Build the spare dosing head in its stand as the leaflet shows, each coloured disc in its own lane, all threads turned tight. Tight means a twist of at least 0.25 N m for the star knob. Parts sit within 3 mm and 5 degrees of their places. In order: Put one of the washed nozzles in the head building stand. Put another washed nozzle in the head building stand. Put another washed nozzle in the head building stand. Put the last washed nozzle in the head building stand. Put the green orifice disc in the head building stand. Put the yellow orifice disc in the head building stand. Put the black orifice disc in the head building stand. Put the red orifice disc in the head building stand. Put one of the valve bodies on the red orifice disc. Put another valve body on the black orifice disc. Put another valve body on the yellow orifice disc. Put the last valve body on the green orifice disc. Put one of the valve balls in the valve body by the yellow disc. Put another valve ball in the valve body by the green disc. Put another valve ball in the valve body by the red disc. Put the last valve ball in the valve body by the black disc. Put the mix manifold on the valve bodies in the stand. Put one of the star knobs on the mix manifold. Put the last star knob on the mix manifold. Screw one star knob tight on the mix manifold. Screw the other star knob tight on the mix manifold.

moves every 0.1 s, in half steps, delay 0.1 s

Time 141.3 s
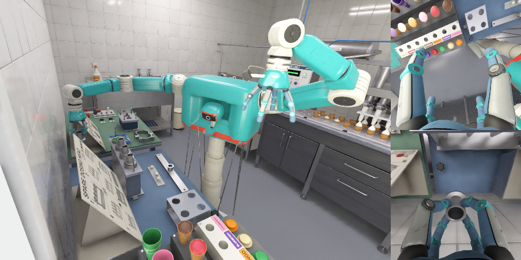C523 R362614483500600500477500403029t500479623i520500623m500522623r478500622e407556539 L562538390500600500417500556126t500573623i573500623m500427623r427500623e626517401

R500494502
hold
hold
B497500498
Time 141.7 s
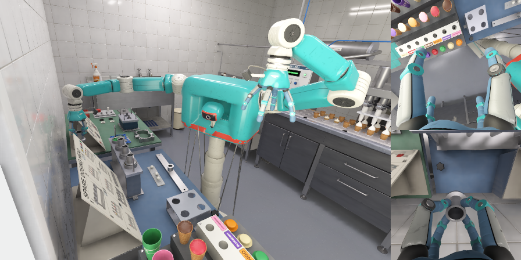C523 R362614483500600500477500403029t500479623i520500623m500522623r478500622e407556539 L562538390500600500417500556126t500573623i573500623m500427623r427500623e626518401

B487500492
B472500483
B459500475
R509488515 L509492515 B454500471
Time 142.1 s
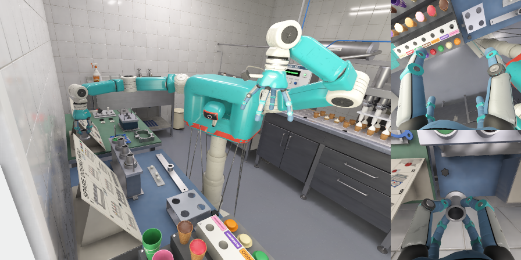C523 R367614498500600501474501404029t500479623i520500623m500522623r478500622e415556554 L564538399500600500419500559126t500573623i573500623m500427623r427500623e629517408

B457499471
R497498496 B468498474
R494502491 B484498480
hold
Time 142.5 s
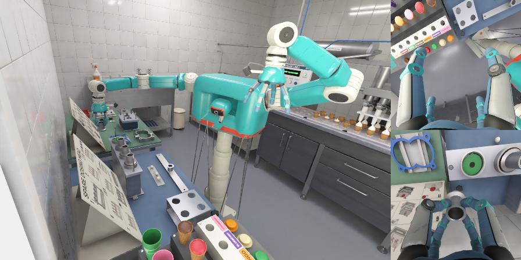C523 R375613521500600500468500405029t500479623i520500623m500522623r478500622e425556572 L566537410500600500422500563126t500573623i573500623m500427623r427500623e630518415

hold
R504494499
Ri475499486m501476488
R503492504 L505494505
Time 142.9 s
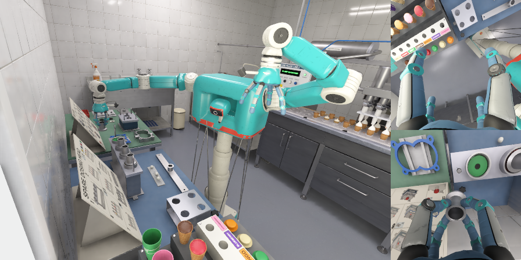C523 R375614522500600500467500405029t500479623i520500623m500522623r478500622e425556574 L564538410500600500423500564126t500573623i573500623m500427623r427500623e629518414

hold
hold
hold
hold
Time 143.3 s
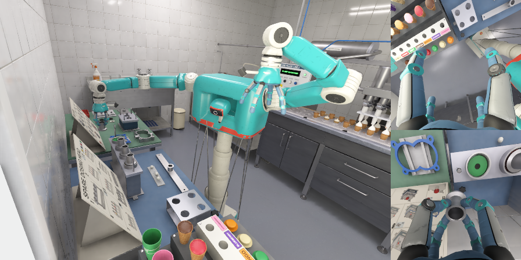C523 R374614522500600500467500405029t500479623i521500623m500522623r478500622e425556573 L564538409500600500423500564126t500573623i573500623m500427623r427500623e629518414

R509474503 B500500500
R520454496500502500500
R543440492498504500500
R569440490498506500500
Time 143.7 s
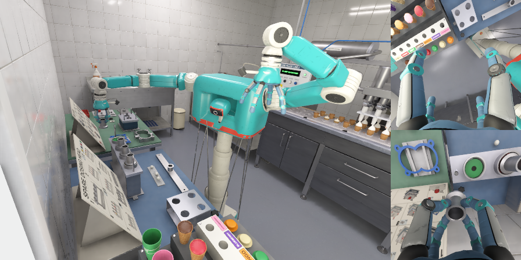C523 R379606520500600500466500406029t500479623i521500623m500522623r478500622e425553577 L564538409500600500423500564126t500573623i573500623m500427623r427500623e629518414

R581456488500508500500
R581480486500508500500
R563518489500506500500
R541546493
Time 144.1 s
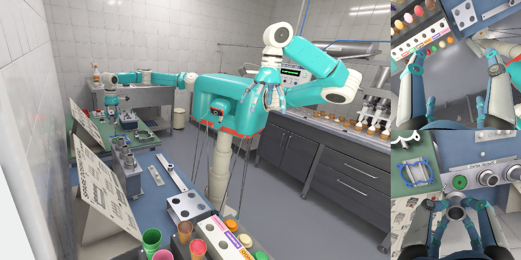C523 R395603517499600500461499408029t500479623i521500623m500522623r478500622e426551583 L564538409500600500423500564126t500573623i573500623m500427623r427500623e629518414

R520552496500502498500
R508542499
R502524502
R500508502
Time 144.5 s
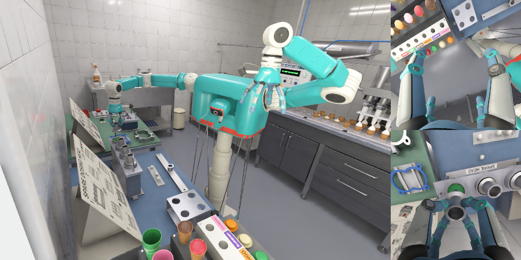C523 R398613517500600500460500408029t500479623i521500623m500522623r478500622e426554584 L564538409500600500423500564126t500573623i573500623m500427623r427500623e629518414

R500502502
hold
hold
Ri475499486m501476488r523499487
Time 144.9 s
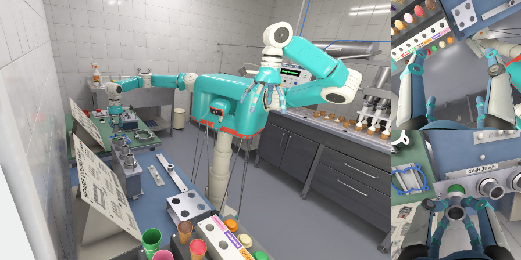C523 R398614517500600500460500408029t500479623i521500623m500522623r478500622e426555584 L564538409500600500423500564126t500573623i573500623m500427623r427500623e629518414

hold
hold
R502510500
R504528499
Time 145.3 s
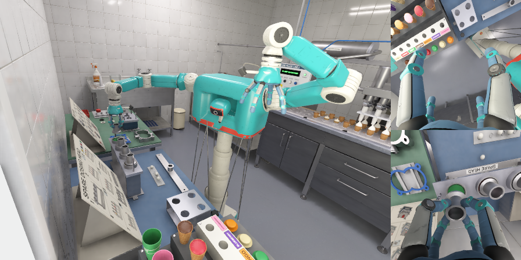C523 R398614517500600499460500408029t500479623i521500623m500522623r478500622e426555584 L564538409500600500423500564126t500573623i573500623m500427623r427500623e629518414

R504540501
R502542500e501516496
R502536500e501514496
R500522502e499508494
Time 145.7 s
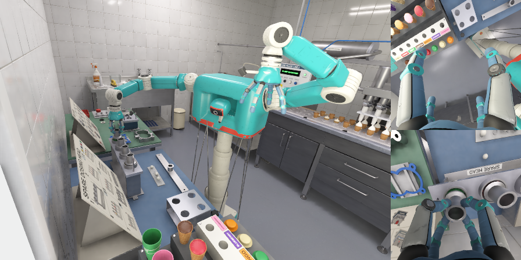C523 R398624516500600500460500408029t500479623i521500623m500522623r478500622e426560582 L564538409500600500423500564126t500573623i573500623m500427623r427500623e629517414

R500508502
Ri475499486m501476488r523499487
R502496502i475499486m501476488r523499487
Ri475499486m501476488r523499487
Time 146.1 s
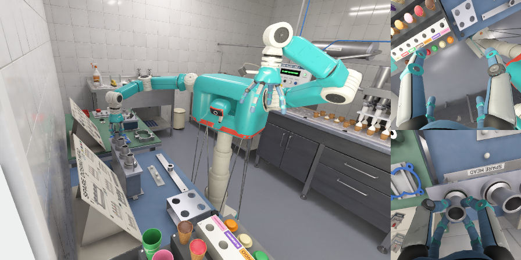C523 R398626517500600500460500408029t500479623i521500623m500522623r478500622e426560582 L564538409500600500423500564126t500573623i573500623m500427623r427500623e629518414

Ri475499486m501476488r523499487
Ri475499486m501476488r523499487
Rt500509496i487499494m501487495r512499495
Rt500499500i499500500m500499500r501500500
